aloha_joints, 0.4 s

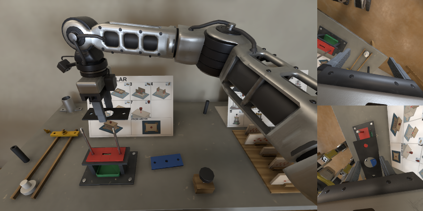R joints 102 13 -90 77 -79 95 -3, 480 -19 279, 0 0 -100, 92 -39 0, 55. L joints 113 68 -98 114 -77 98 -134, 381 299 280, 0 0 -100, 0 100 0, 110. Torso joints 443. Base. Head -24 36. Camera 120 -35 533, 74 -33 -58, -40 -92 0
[1.965, 1.190, -1.718, 1.995, -1.348, 1.711, -2.332, 1.00, 1.783, 0.224, -1.577, 1.337, -1.375, 1.658, -0.049, 0.50, 0.443, 0.000, 0.000, 0.000, -0.413, 0.624]

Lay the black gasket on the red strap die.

[1.965, 1.192, -1.718, 1.995, -1.347, 1.711, -2.333, 1.00, 1.730, 0.104, -1.607, 1.260, -1.418, 1.600, -0.021, 0.41, 0.443, 0.000, 0.000, 0.000, -0.413, 0.624]
